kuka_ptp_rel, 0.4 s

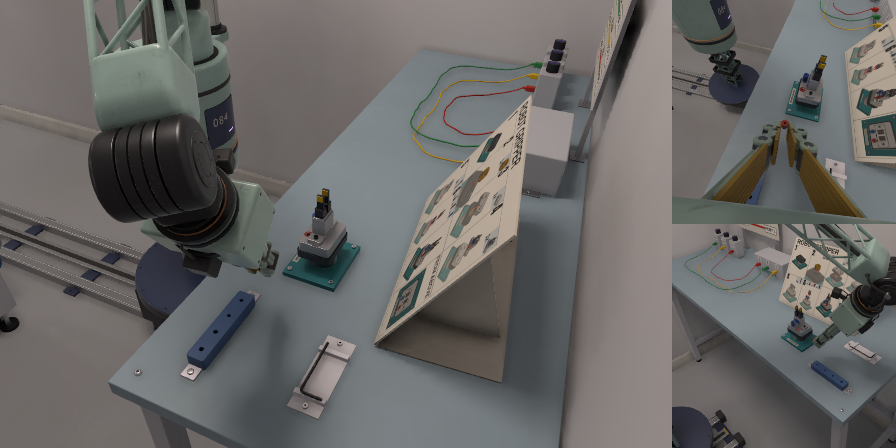R joints 51 57 73 16 81 24, 597 -556 108, -9 56 -82, 99 14 -1, 12. Torso joints 159. Camera 929 -1038 629, -31 73 -61, 91 41 2

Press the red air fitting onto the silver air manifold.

PTP_REL {A1 2.55, A2 -9.66, A3 23.26, A4 19.02, A5 -21.08, A6 12.63}
GRIP(8.3)
